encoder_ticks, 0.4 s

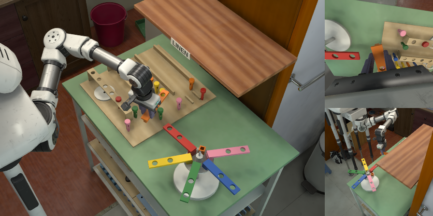R joints -53 106 76 125 76 90 -94, 632 -82 204, 13 1 -99, -33 94 -4, 28. Torso joints 632. Camera 84 -879 1411, 39 50 -77, 80 -60 1
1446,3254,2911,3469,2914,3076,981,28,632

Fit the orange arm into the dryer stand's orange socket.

1694,3294,2970,3269,2854,3094,853,0,632
